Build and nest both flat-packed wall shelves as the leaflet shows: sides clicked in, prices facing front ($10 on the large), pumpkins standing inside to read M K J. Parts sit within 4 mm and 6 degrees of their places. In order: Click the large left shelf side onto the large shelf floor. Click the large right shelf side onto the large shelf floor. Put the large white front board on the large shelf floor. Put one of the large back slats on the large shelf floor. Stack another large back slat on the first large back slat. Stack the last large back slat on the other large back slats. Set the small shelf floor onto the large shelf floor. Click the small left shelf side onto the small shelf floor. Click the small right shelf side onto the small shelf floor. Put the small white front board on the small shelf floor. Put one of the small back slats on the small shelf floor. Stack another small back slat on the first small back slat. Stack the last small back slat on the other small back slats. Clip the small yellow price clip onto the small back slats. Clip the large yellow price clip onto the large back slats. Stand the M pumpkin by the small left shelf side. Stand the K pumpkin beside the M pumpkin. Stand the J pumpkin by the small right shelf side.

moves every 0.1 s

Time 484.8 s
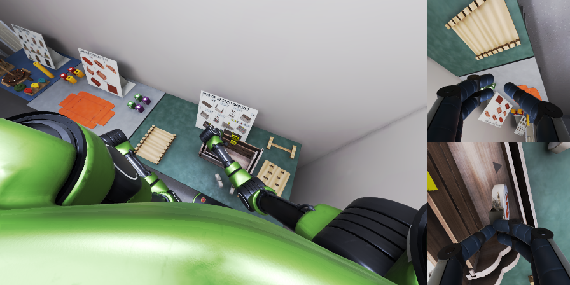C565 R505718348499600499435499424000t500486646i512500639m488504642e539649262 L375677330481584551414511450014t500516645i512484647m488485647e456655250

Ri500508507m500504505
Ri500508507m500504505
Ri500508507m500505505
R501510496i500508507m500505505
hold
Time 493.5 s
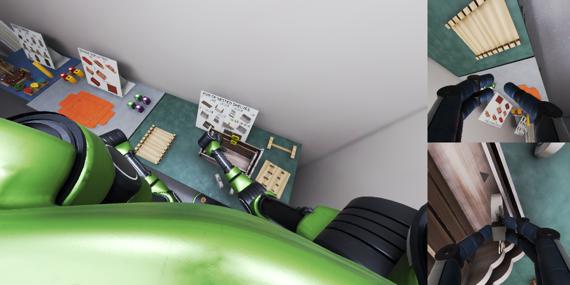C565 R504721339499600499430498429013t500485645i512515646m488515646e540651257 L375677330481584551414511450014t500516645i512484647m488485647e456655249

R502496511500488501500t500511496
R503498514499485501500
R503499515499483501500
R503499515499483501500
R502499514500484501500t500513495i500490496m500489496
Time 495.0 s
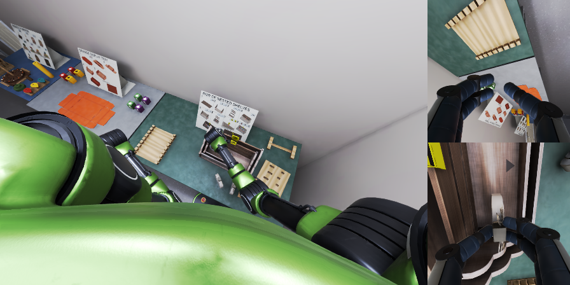C565 R505721348496600497458495409012t500485645i512514646m488514646e542651259 L375677330481584551414511450014t500516645i512484647m488485647e456655249

hold
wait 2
Rt500507497i500494498m500493498
Rt500499500i500499500m500499500
Rt500499500i500501500m500502500
Rt500498500i500503500m500503500
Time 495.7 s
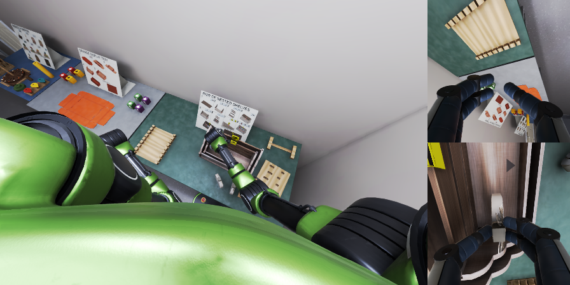C565 R505721348495600497459495409015t500483645i512515646m488515647e542650260 L375677330481584551414511450014t500516645i512484647m488485647e456655249

Rt500497500i500504500m500504500
Rt500496500i500505500m500505500
Rt500496500
Rm500502500
hold
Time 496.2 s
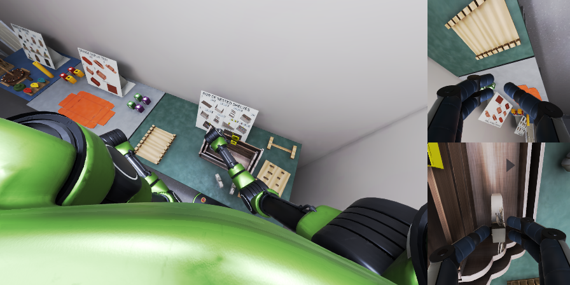C565 R505722348495600497458495409025t500478645i512520646m488521647e542651259 L375677330481584551414511450014t500516645i512484647m488485647e456655249

hold
R501487499
R501475499500500501500t500497500i500504500m500503500
R503464496500504504500
R505463492501509509500i500503500
R508473486501518516500
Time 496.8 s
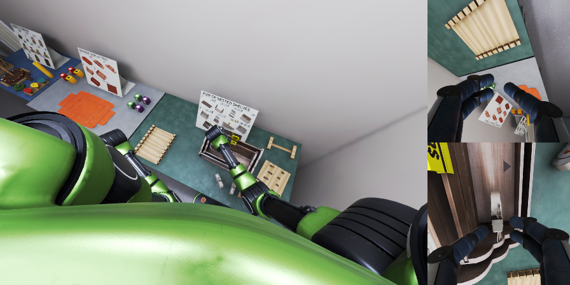C565 R505713347492600497455494411031t500476645i512524646m488523647e544651257 L375677330481584551414511450014t500516645i512484647m488485647e456655249

R510486482501525522500
R512497478501530526500
R512501477501533528500
R512502476500534528500
R512502476500535528500
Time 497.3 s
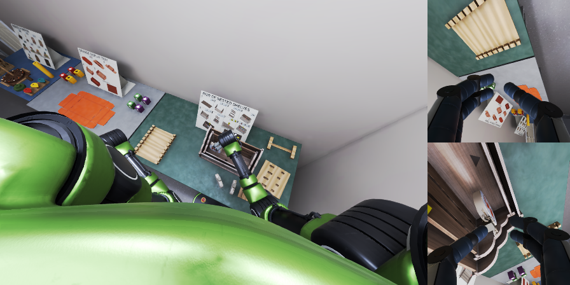C565 R508710340460591509429475434032t500475645i512524646m488524647e552655244 L375677330481584551414511450014t500516645i512484647m488485647e456655249

R511503475499536527500
R511503475499537527500
R511504475498537527500
R511504474497538527500
R511504474496538527500
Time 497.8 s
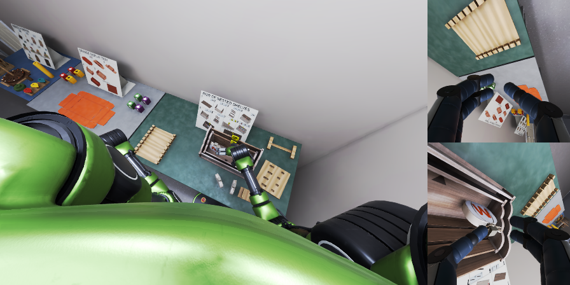C565 R512711331439572534421445475032t500475645i512524646m488524647e559655226 L375677330481584551414511450014t500516645i512484647m488485647e456655250

R510503474495539526500
R510503474495540526500
R509503474494540526500
R509503474493541525500
R509503474492541525500
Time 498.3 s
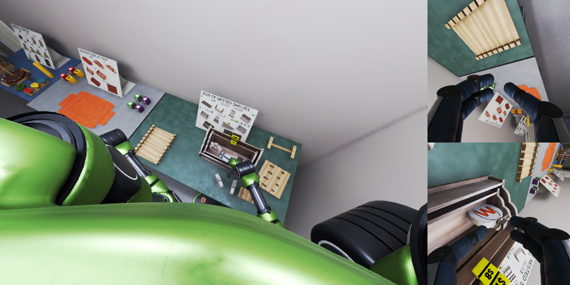C565 R516712322444553563444419519032t500475645i512524646m488524647e565652210 L375677330481584551414511450014t500516645i512484647m488485647e456655250

R509503474491541525500
R509503474490541524500
R509503475489542524500
R508503475488542523500
R508502476487541523500
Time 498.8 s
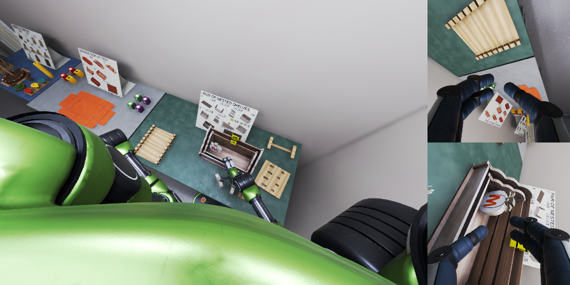C565 R520713312470549582494413550032t500475645i512524646m488524647e573648201 L375677330481584551414511450014t500516645i512484647m488485647e456655250

R508502476486541523500
R508502477485541522500
R508502477484541522500
R508501478484540521500
R508501477483539521500
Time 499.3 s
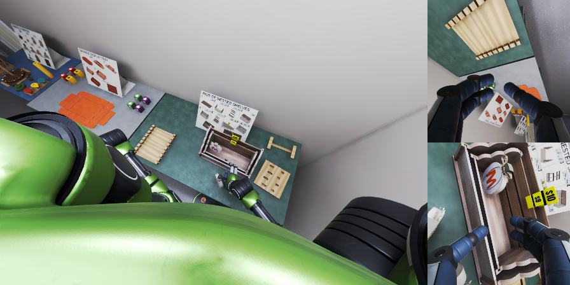C565 R523714303501562579549431553032t500475645i512524646m488524647e580646200 L375677330481584551414511450014t500516645i512484647m488485647e455655250

R508501478482539520500
R507501479482539520500
R508501479481538519500
R508501480480537519500
R509501480479536519500
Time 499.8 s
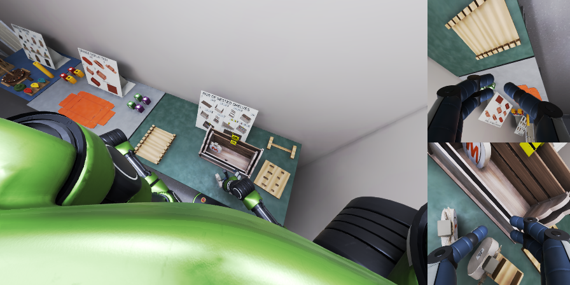C565 R527715294518582555588462529032t500475645i512524646m488524647e580646199 L375677330481584551414511450014t500516645i512484647m488485647e455655250

R508500481479536519500
R509501481479535518500
R509501481478535518500
R509501482479533517500
R509501484480530516500
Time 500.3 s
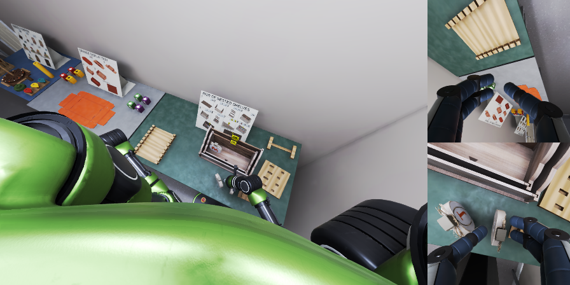C565 R531716286513597519599489489032t500475645i512524646m488524647e572646194 L375677330481584551414511450014t500516645i512484647m488485647e456655250

R507501486483524513500
R506501489487519510500
R503500493491512506500
hold
R501500499
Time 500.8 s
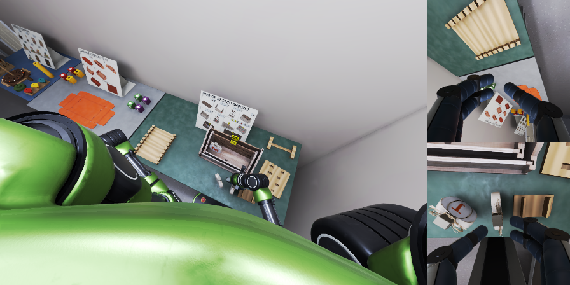C565 R532716282502600500594498465032t500475645i512524646m488524647e565646193 L375677330481584551414511450014t500516645i512484647m488485647e456655250

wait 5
R500500500
hold
hold
R500508500
R499515501501499500500
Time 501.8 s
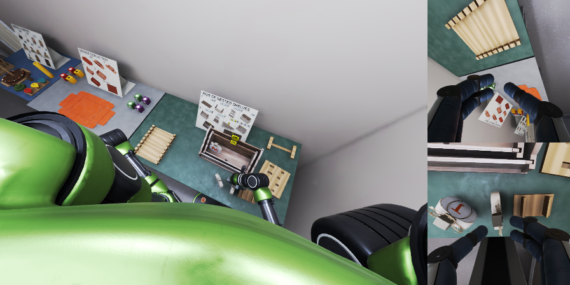C565 R532717282502600499594498465032t500475645i512524646m488524647e565646193 L375677330481584551414511450014t500516645i512484647m488485647e456655250

R499520501
R499520500
R500519500
R500517499
R500512499
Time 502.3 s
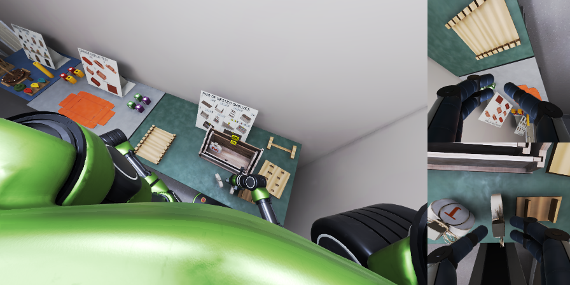C565 R532724282502600500594498466032t500475645i512524646m488524647e565647195 L375677330481584551414511450014t500516645i512484647m488485647e456655250

hold
hold
Rt500503500i500496500m500496500
Rt500504500i500495500m500495500
Rt500504500m500495500
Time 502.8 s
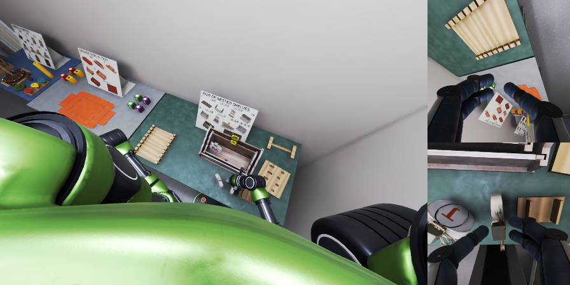C565 R532726282502600500594498466027t500477645i512521646m488521647e565647195 L375677330481584551414511450014t500516645i512484647m488485647e456655250

Rt500504500i500495500m500495500
Rt500504500i500495500m500495500
Rt500504500i500495500m500495500
Rt500504500i500495500m500495500
Rt500499500i500495500m500499500
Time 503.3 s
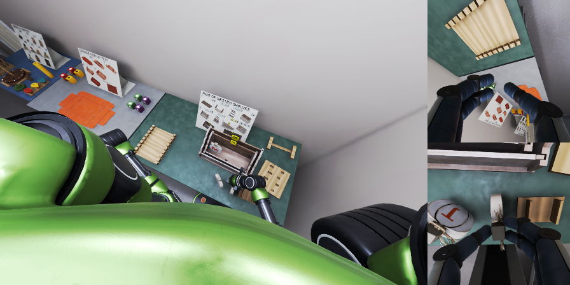C565 R532726282502600500594498466015t500482646i512515647m488515647e565647195 L375677330481584551414511450014t500516645i512484647m488485647e456655250

Rt500502499i500498499m500497499
Rt500509497i500495498m500493497
Rt500515494i500491496m500489496
Rt500516493i500489495m500488495
Ri500488495m500487495
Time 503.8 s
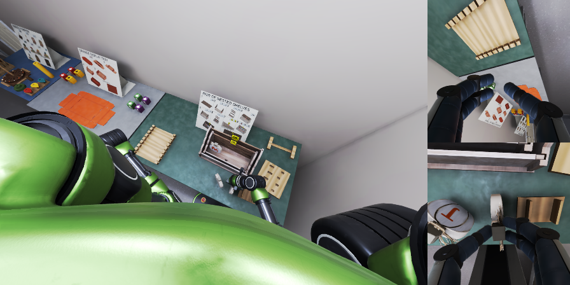C565 R532726282502600500594498466012t500484644i512514646m488514647e565647195 L375677330481584551414511450014t500516645i512484647m488485647e456655250

Rt500514494
Rt500512496i500490496m500489496
Rt500509497i500492497m500491497
hold
hold
R501487500
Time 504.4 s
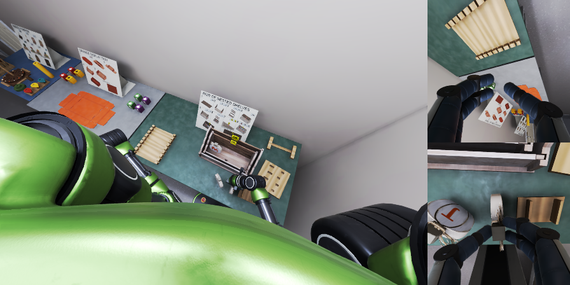C565 R532726282502600500594498466013t500484645i512514646m488514647e565647195 L375677330481584551414511450014t500516645i512484647m488485647e456655250

R501473500
R500457501503497498500
R499450502506492496500
R498459506511485491500t500511496i500490497m500490496
R498475509516478487500t500513495i500489496m500488496
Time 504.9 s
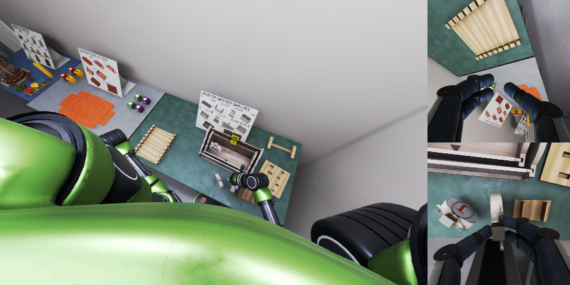C565 R532712283505600506596496473013t500484645i512514646m488514647e567645192 L375677330481584551414511450014t500516645i512484647m488485647e456655250

R497490511519472484500t500514494i500488495m500487495
R497496512521469483500
R497498512522468482500
R498499513522467482500
R498500512521467482500
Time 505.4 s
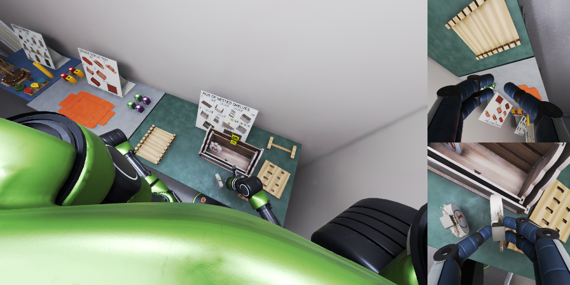C565 R531709289519590539597476509012t500484644i512514646m488514647e578644193 L375677330481584551414511450014t500516645i512484647m488485647e455655250

R498500513520466482500
R498500513519466481500
R498500513519465481500
R499500513518465480500
R500500513517464480500
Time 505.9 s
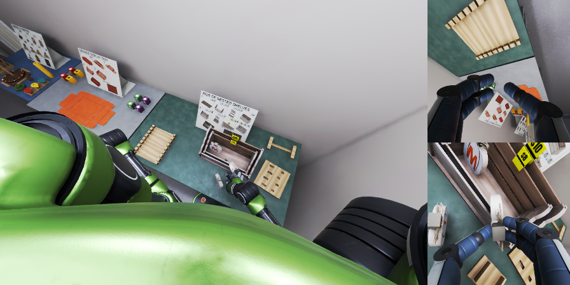C565 R531709295514571569573446541012t500484644i512514646m488514647e584643194 L375677330481584551414511450014t500516645i512484647m488485647e455655250

R500500514516464479500
R500500514516463479500
R499500515515463478500
R500499515514463478500
R500499516513462477500
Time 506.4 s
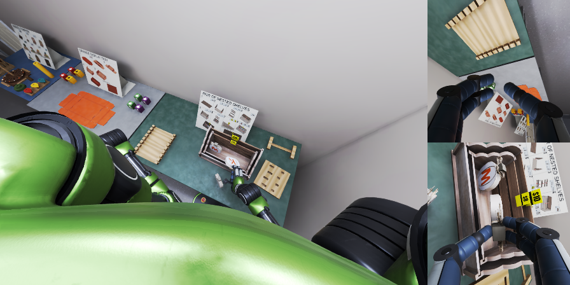C565 R530708302492553585528420552012t500484644i512514646m488514647e580642192 L375677330481584551414511450014t500516645i512484647m488485647e455655250

R500499516512462477500
R500499517511462476500
R500499516510462476500
R500499517510462475500
R500498517509462475500
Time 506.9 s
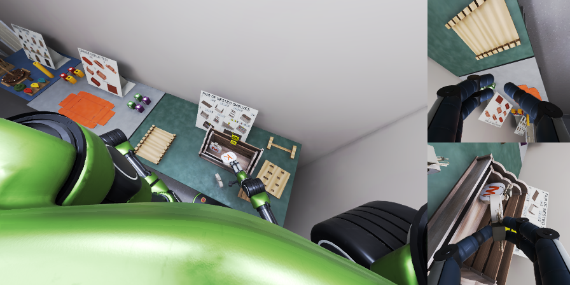C565 R529708309463547580474412540012t500484644i512514646m488514647e570644191 L375677330481584551414511450014t500516645i512484647m488485647e456655250

R500498518508462475500
R500498518506462475500
R500498518505463474500
R500498518505463473500
R499497518504464473500
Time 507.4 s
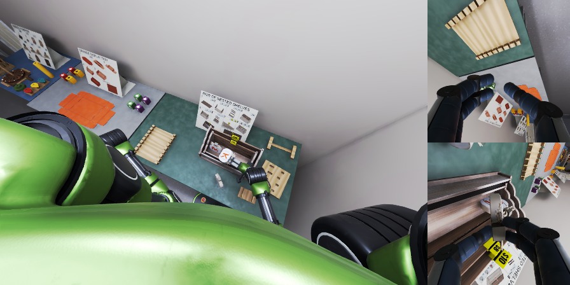C565 R528708316444557560432427507012t500484644i512514646m488514647e563649200 L375677330481584551414511450014t500516645i512484647m488485647e456655250

R499497518503464473500
R498497518502465473500
R498497518501465473500
R498496517500465472500
R497496517499466472500
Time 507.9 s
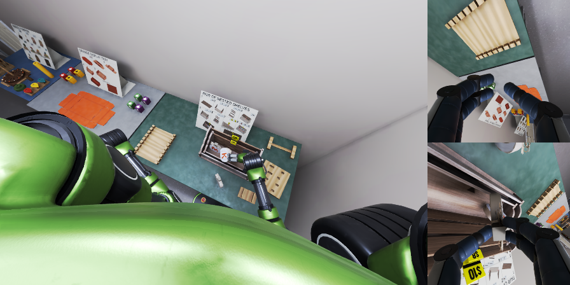C565 R528707322446578533417457466012t500484644i512514646m488514647e561653214 L375677330481584551414511450014t500516645i512484647m488485647e456655250

R497496517499467472500
R496497517498467472500
R496497517497468471500
R496497516496469471500
R496497516496471472500
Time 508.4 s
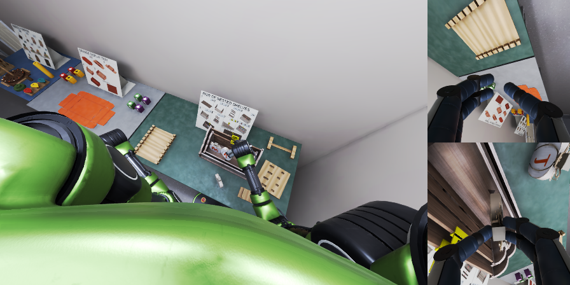C565 R527707329472595510429486430012t500484644i512514646m488514647e558655229 L375677330481584551414511450014t500516645i512484647m488485647e456655250

R496497514496473474500
R497497512497477478500
R498498508497482483500
R499498505498489489500
Rt500513495i500487494m500487494
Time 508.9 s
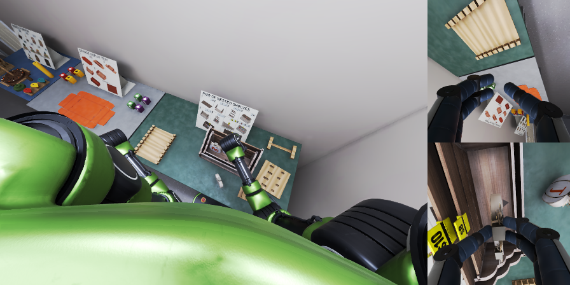C565 R526706333499600501452500412012t500484644i512514646m488514647e554655239 L375677330481584551414511450014t500516645i512484647m488485647e456655249

hold
hold
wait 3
R500499498
hold
hold
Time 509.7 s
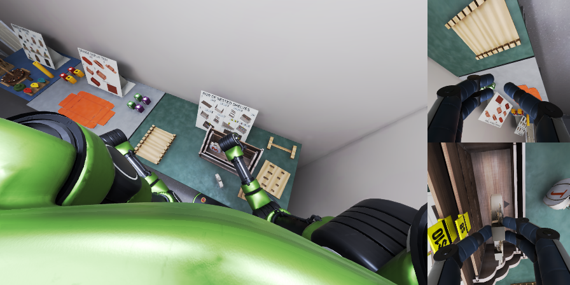C565 R526706334501600500453501412012t500484644i512513646m488513646e554655240 L375677330481584551414511450014t500516645i512484647m488485647e456655249

R501509500501498501500
R502520501501496501500
R502529502
R502532502
R502528501
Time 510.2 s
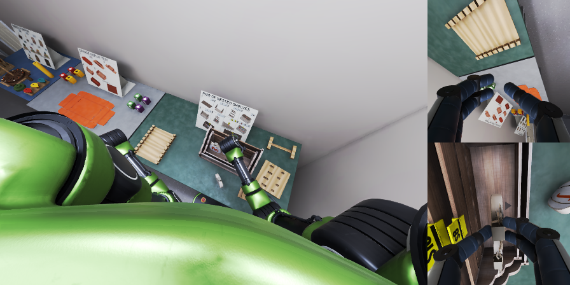C565 R526714335500600501456501410012t500484644i512513646m488513646e554655240 L375677330481584551414511450014t500516645i512484647m488485647e456655250

R502523500500499500500
R501517499
R501512499
R500507499
hold
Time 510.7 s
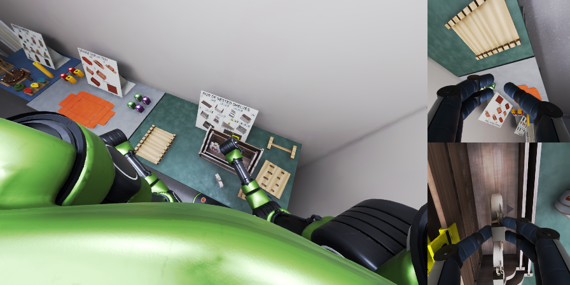C565 R527721335500600500457500410012t500484644i512513646m488513646e554655240 L375677330481584551414511450014t500516645i512484647m488485647e456655249

hold
hold
R501498499
R501495499
R501495500502501500500
R500497500
